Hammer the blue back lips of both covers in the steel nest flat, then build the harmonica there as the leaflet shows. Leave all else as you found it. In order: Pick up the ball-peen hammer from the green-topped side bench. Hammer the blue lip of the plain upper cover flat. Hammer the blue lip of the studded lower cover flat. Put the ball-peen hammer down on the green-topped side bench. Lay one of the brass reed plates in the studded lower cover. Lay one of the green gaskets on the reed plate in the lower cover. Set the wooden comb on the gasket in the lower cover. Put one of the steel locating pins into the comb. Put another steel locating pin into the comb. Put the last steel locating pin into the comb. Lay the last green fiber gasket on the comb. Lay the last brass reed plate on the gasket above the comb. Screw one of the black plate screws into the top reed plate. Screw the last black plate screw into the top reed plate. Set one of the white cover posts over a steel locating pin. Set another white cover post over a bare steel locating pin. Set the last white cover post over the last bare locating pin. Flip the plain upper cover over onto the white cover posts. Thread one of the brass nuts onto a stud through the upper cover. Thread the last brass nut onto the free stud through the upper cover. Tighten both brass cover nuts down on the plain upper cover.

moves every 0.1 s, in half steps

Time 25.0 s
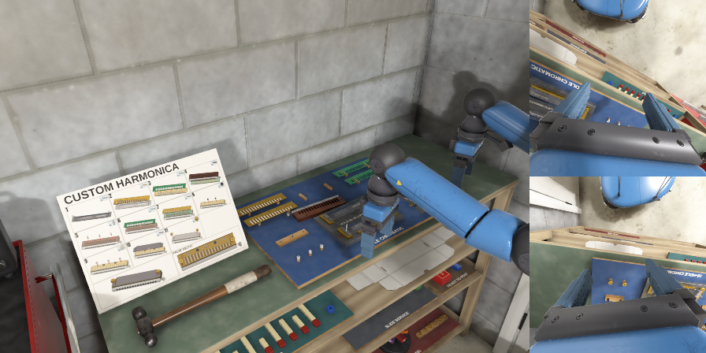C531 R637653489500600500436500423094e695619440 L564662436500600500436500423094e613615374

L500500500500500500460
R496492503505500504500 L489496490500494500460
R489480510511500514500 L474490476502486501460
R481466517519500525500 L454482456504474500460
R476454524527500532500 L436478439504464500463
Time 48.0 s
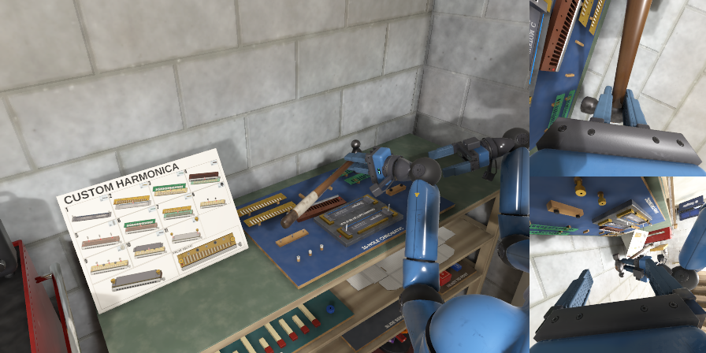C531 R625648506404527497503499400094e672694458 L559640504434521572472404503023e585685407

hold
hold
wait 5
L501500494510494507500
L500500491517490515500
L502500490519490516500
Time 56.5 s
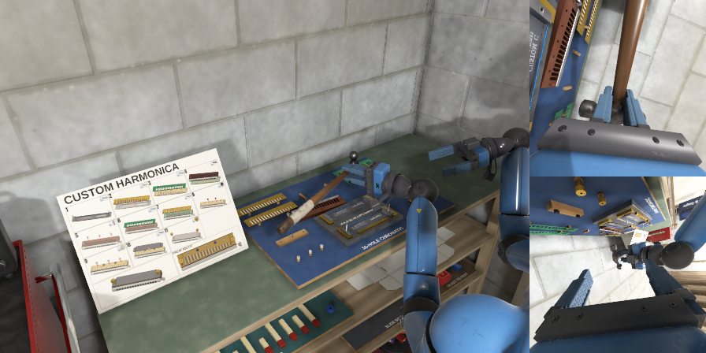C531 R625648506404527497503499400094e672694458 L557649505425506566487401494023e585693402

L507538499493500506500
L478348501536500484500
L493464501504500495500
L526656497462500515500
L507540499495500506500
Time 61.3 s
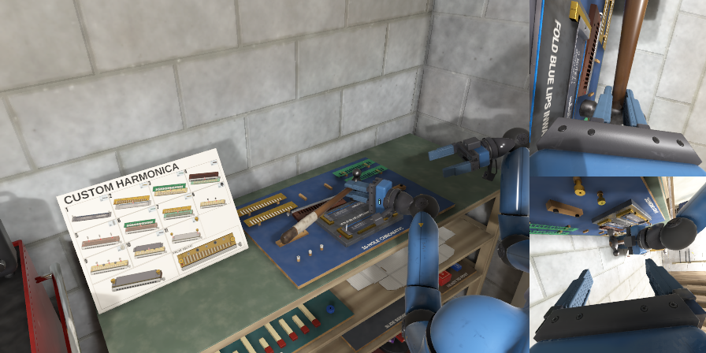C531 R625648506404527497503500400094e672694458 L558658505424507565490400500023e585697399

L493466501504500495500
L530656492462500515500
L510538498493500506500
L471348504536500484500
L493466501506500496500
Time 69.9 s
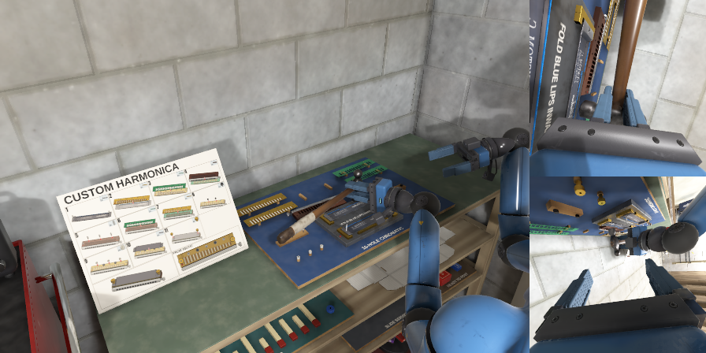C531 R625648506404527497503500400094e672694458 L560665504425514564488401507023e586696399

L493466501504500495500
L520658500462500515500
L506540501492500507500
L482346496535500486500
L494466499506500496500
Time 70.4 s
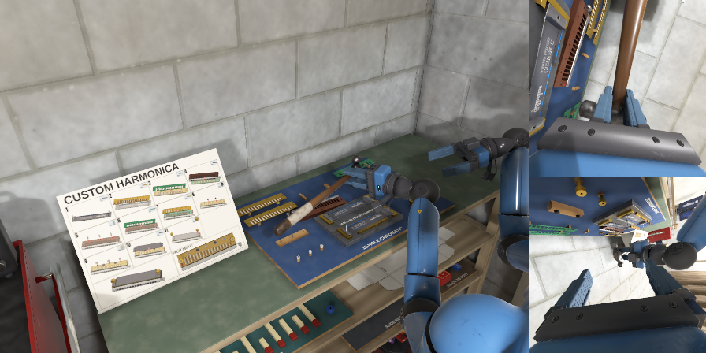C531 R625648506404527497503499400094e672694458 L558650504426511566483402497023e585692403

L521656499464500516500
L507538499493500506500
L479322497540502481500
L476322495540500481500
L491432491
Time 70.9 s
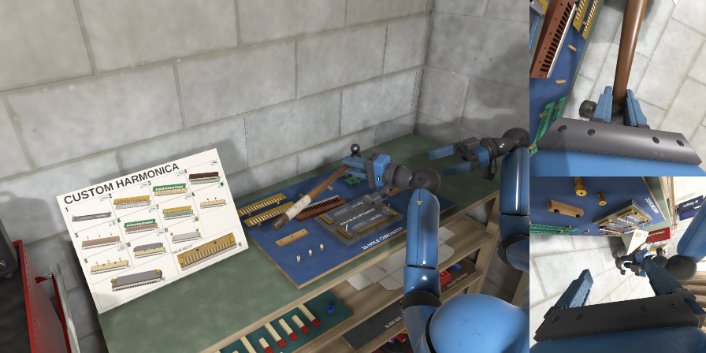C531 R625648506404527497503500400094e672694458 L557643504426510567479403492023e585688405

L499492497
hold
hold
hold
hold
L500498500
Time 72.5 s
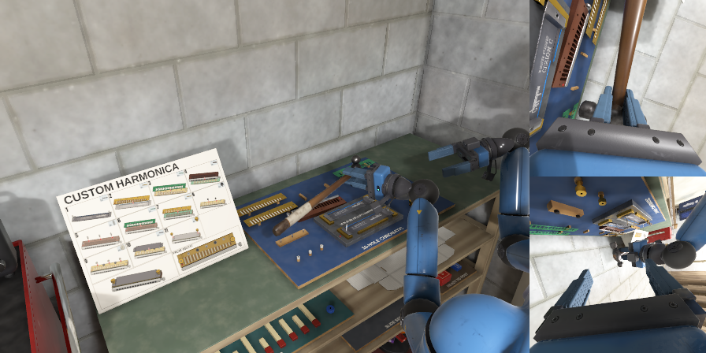C531 R625648506404527497503499400094e672694458 L557650505425510566483402496023e585692402

L521656499463500518500
L504540500495500506500
L481348498535502483500
L496464500504500495500
L521656499463498518500
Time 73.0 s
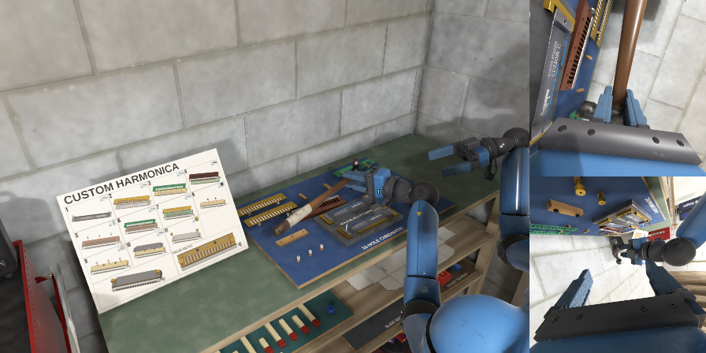C531 R625648506404527497503500400094e672694458 L559663505425514565487401507023e585693402

L505540498493500506500
L482346496535502483500
L496466500505500498500
L521658499463500518500
L504542500493500506500
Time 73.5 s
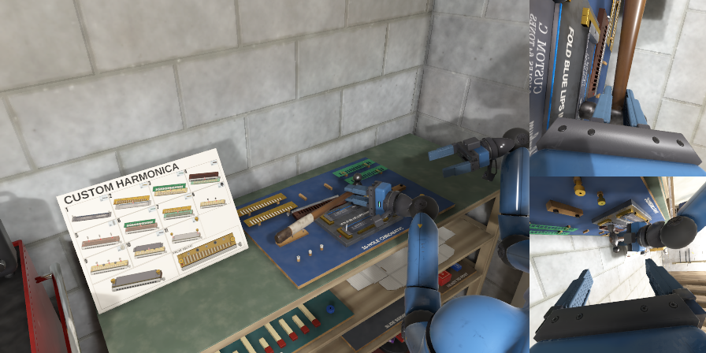C531 R625648506404527497503500400094e672694458 L560668504425513564491401509023e585697399

L481348498535500481500
L496464500506500496500
L521656499463500518500
L504540500495500506500
L479346497535500483500
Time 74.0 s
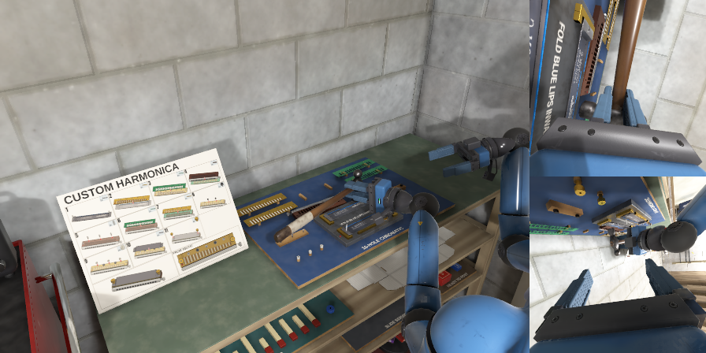C531 R625648506404527497503500400094e672694458 L559659505425511565486401502023e585696399

L494466499504500497500
L522656499463500518500
L507540499495500506500
L482348496535500481500
L496466500506500496500
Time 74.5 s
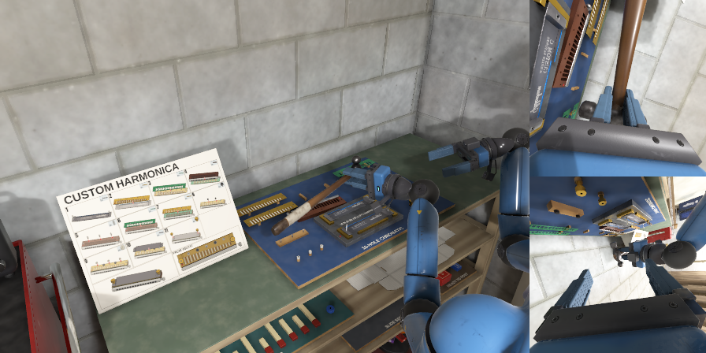C531 R625648506404527497503499400094e672694458 L557650504425510566483402496023e585692402

L521656499463500518500
L504542500492500507500
L477322498541500479500
L475322497538500480500
L492432494514500493500
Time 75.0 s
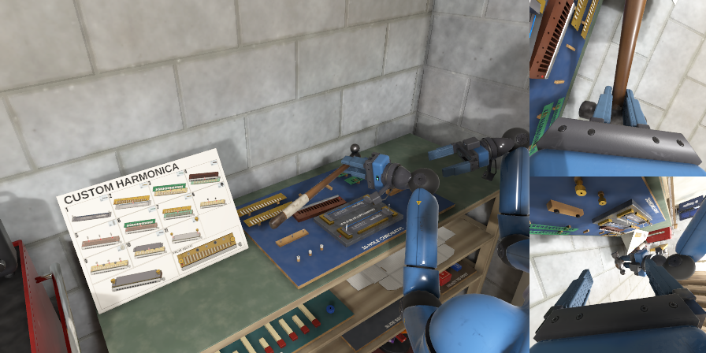C531 R625648506404527497503500400094e672694458 L556643504426509566480402491023e585688405

L499494497
L501498498
hold
hold
hold
L500498500
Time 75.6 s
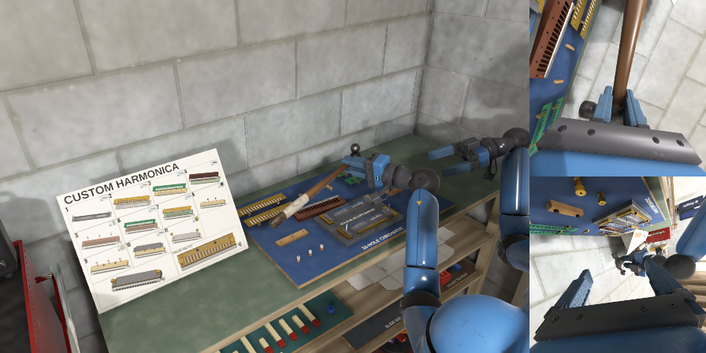C531 R625648506404527497503500400094e672694458 L556642504426508566480403490023e585688405

L502522501495502502500
L517636501467500513500
L528714502449500524500
L506540501493500506500
L482346496535500481500
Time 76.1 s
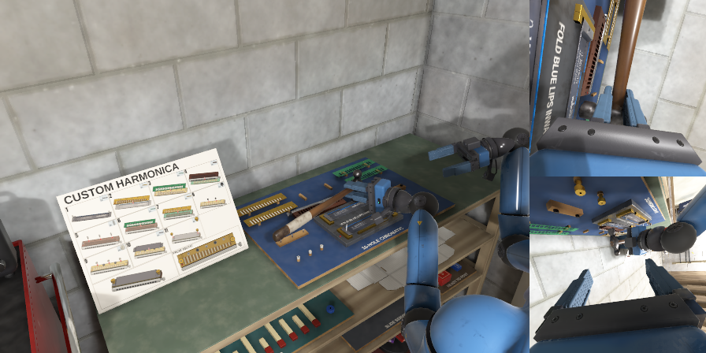C531 R625648506404527497503500400094e672694458 L559659505425512565485401502023e585696399

L494466499504500495500
L521656499462500520500
L506538501494500508500
L481348498534502480500
L494464499505500494500
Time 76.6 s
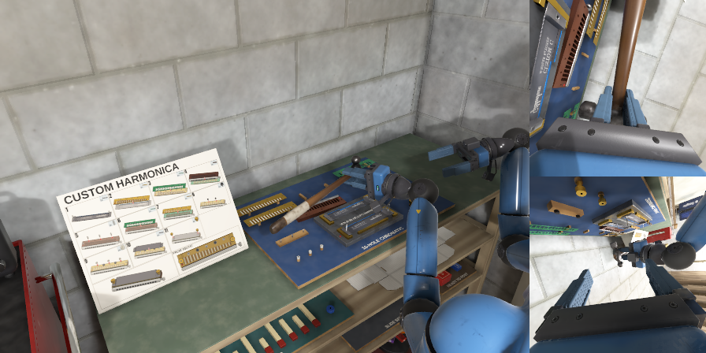C531 R625648506404527497503499400094e672694458 L557650505426512566482402497023e585692403

L521656499463500518500
L506540501492500507500
L481348498534500480500
L494464499504500495500
L521656499465500519500
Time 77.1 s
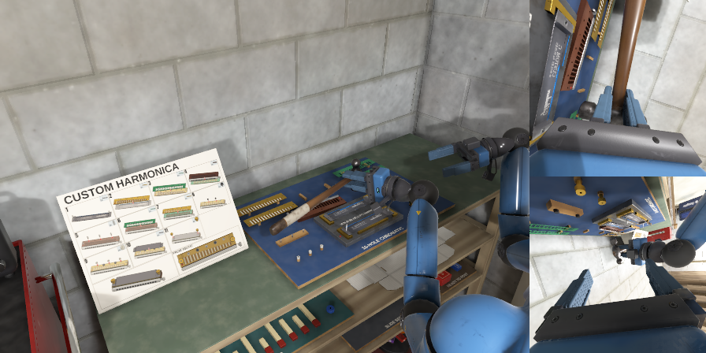C531 R625648506404527497503500400094e672694458 L559663505425516564486401508023e585692402

L506542501495500506500
L481346498535502481500
L494464499506500496500
L521656499464500521500
L507540499492500507500
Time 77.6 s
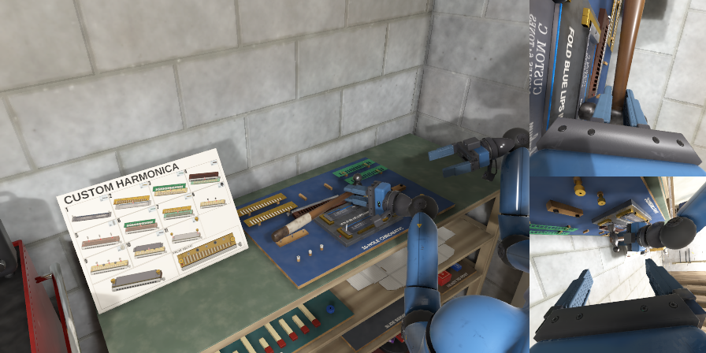C531 R625648506404527497503500400094e672694458 L560668504425514564491401510023e585697399

L481346498534500480500
L494466499506500496500
L521656499465500519500
L507540499495500506500
L481348498534500480500
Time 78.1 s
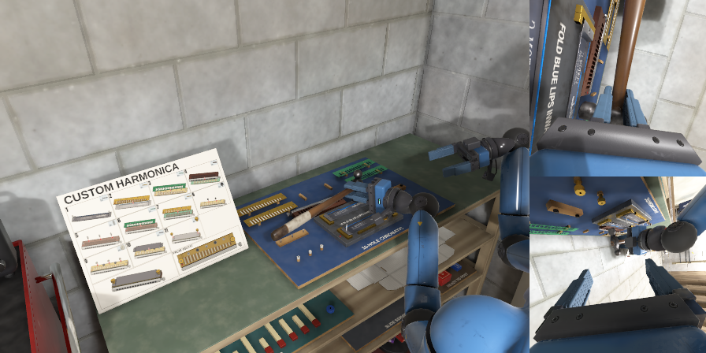C531 R625648506404527497503500400094e672694458 L559665504425513565488401507023e585696399

L494466499503500495500
L521656499462500520500
L506542501494500508500
L483346499535502481500
L496466500506500496500
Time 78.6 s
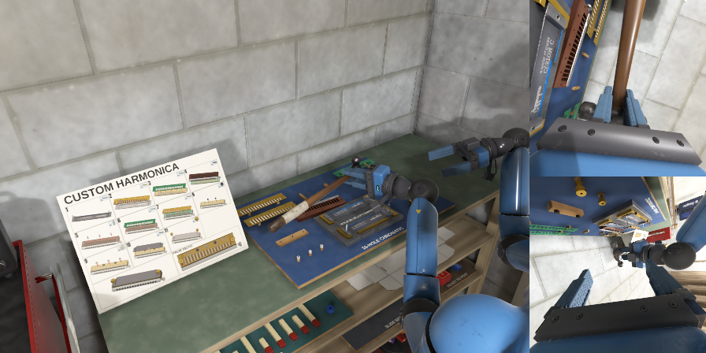C531 R625648506404527497503499400094e672694458 L557650505426512566482402497023e585692403

L521656499465500519500
L505540498495500506500
L478322496541500479500
L475324497536500479500
L492432494514500493500
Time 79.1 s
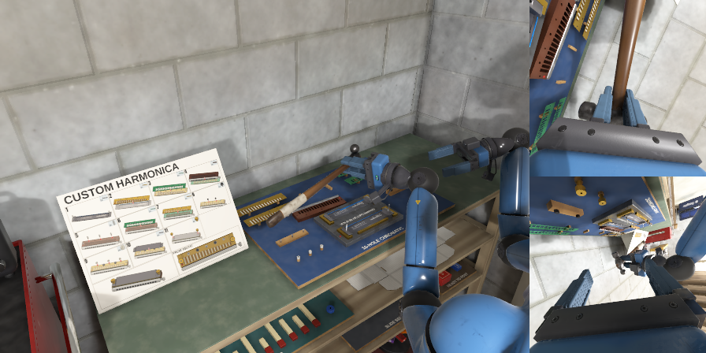C531 R625648506404527497503500400094e672694458 L556643504426511567478403492023e585688405

L501494498
hold
hold
hold
hold
L500498500
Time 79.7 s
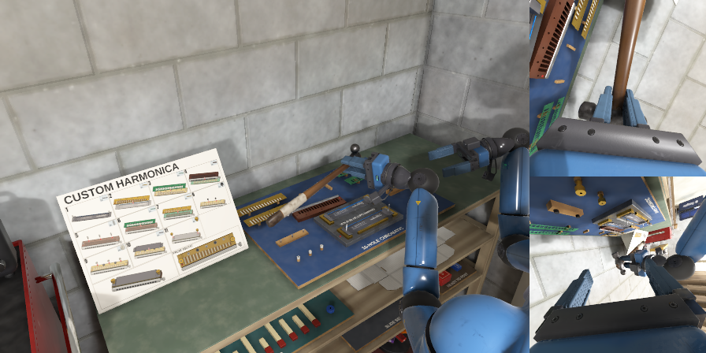C531 R625648506404527497503500400094e672694458 L556643504426510567479403491023e585688405

L501520503496500503500
L516636503470500517500
L528716502451500528500
L507544499492500507500
L481348498533500478500
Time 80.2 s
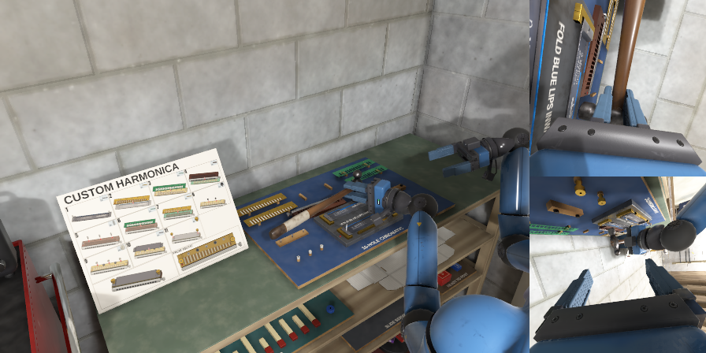C531 R625648506404527497503500400094e672694458 L559665505425512565489401506023e585697399

L494466499503500495500
L521654499464500521500
L506540501494500508500
L481350498534500480500
L494464499505500494500
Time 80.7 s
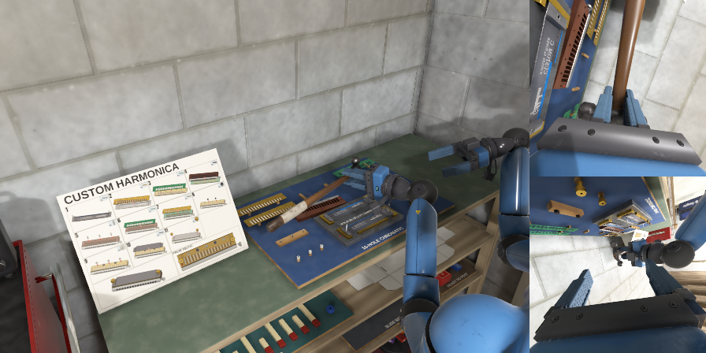C531 R625648506404527497503499400094e672694458 L557653505425511566483401498023e585692402

L521652497465500519500
L506540501492500507500
L480348500535500481500
L494468499506500496500
L520654496464500521500
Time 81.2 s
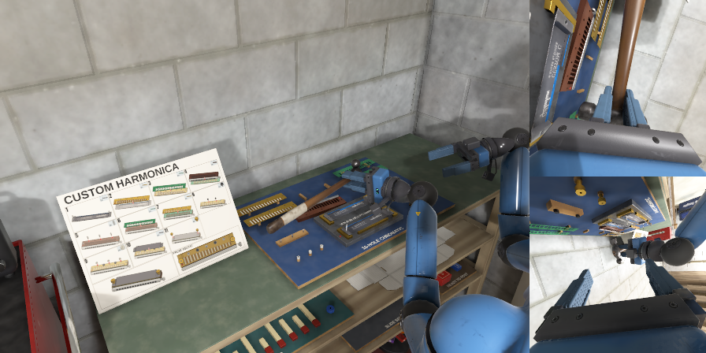C531 R625648506404527497503500400094e672694458 L558663505425514564487401507023e585693402

L507540499492500507500
L482348500534502479500
L495464502505500494500
L520656496464500521500
L505542498494500508500
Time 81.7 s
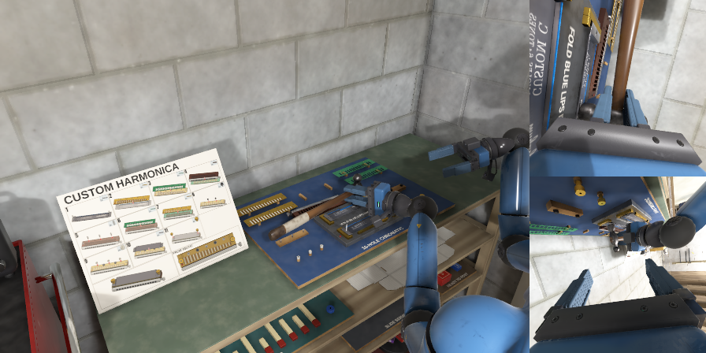C531 R625648506404527497503500400094e672694458 L559668505425513564491401509023e585697399

L481348498535500481500
L496466500504500495500
L521654499464500521500
L504540500494500508500
L481348498534500480500
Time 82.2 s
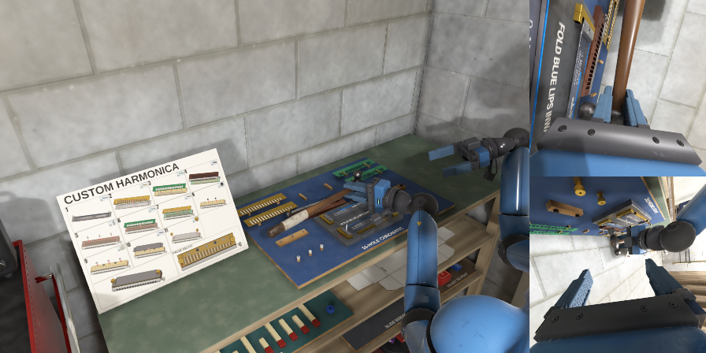C531 R625648506404527497503500400094e672694458 L558659505425512565486401502023e585696399

L494466499504500495500
L521654497464500521500
L507540499495500506500
L480348500534502479500
L493466501504500495500
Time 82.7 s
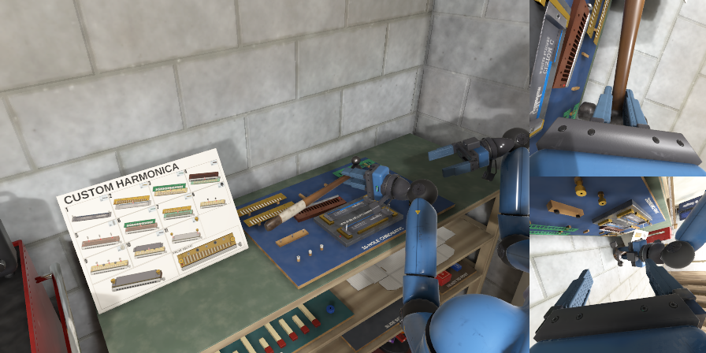C531 R625648506404527497503499400094e672694458 L557650505426511566482402497023e585692402

L521654497464500521500
L507540499494500508500
L477324498540500477500
L474324499537500478500
L491432496514500493500
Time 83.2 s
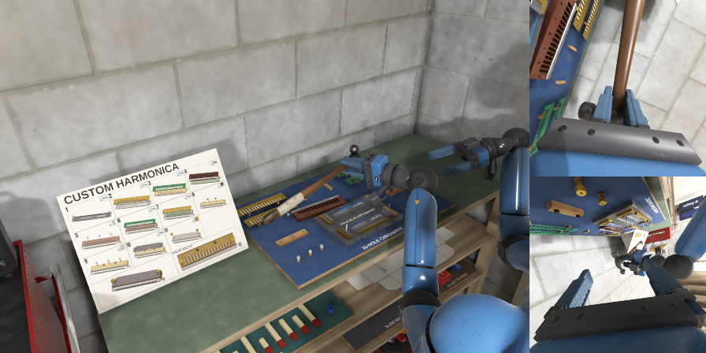C531 R625648506404527497503500400094e672694458 L556643505426510567478403491023e585688405

L501492498
hold
hold
hold
hold
L501500498498500499500
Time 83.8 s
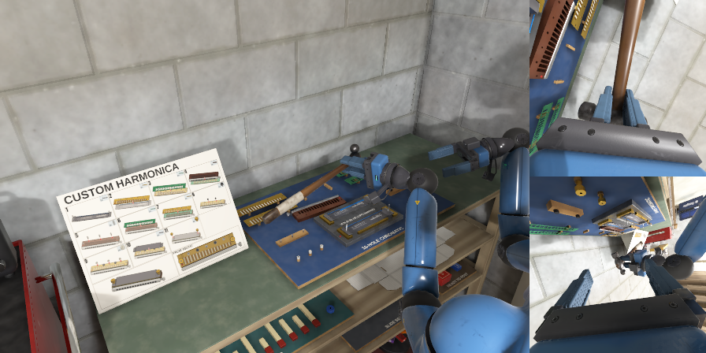C531 R625648506404527497503500400094e672694458 L556643505426510567479403491023e585688405

L504522502491500500500
L518636504468500516500
L529714500453500529500
L505544498492500507500
L479348497533502478500
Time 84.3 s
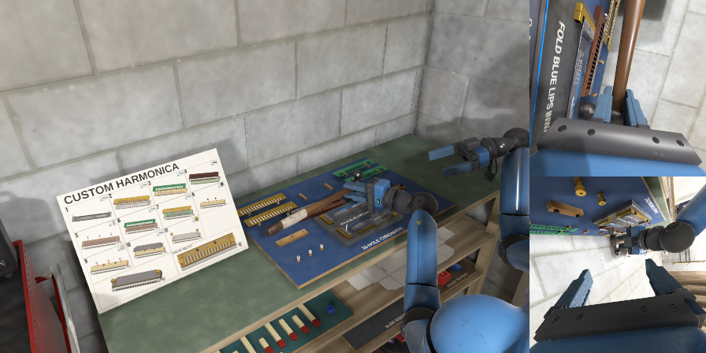C531 R625648506404527497503500400094e672694458 L558659505425513565485401503023e585696399

L494466499503500495500
L519654498466498521500
L506540501494500508500
L482350500533502478500
L496466500504500495500
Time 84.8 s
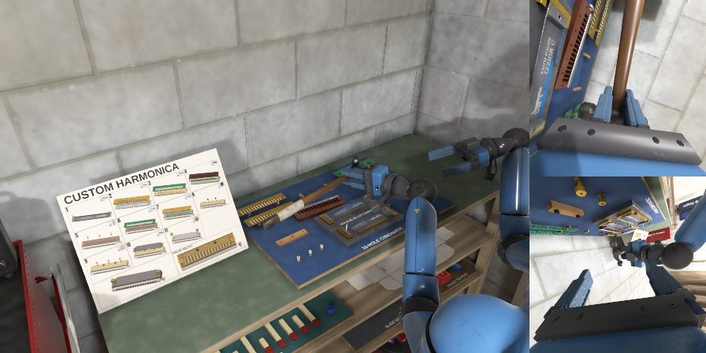C531 R625648506404527497503499400094e672694458 L557651505426513566481402498023e585691403

L520652496466500521500
L507540499494500508500
L480350500533500478500
L493466501505500494500
L520654496466500521500
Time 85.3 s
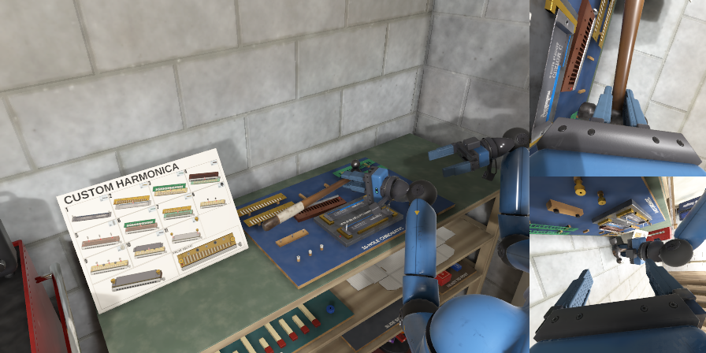C531 R625648506404527497503500400094e672694458 L557656505426515565483402503023e585692403

L507540499494500508500
L482350500530502479500
L495466502503502495500
L520656496466500521500
L507542499494500508500
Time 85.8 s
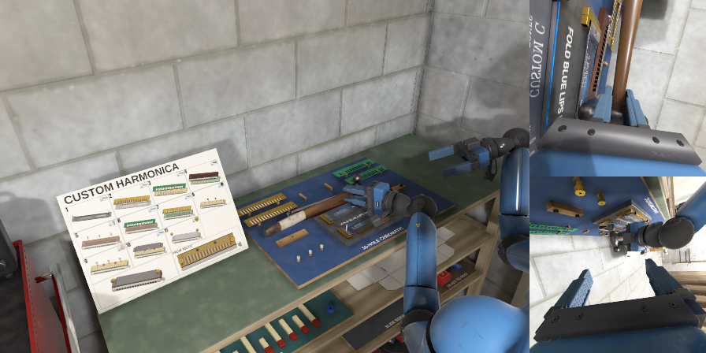C531 R625648506404527497503500400094e672694458 L559669505425515564490401511024e585697399

L478326499538500476500
L477326498535500477500
L492432494515500492500
L501492498
hold
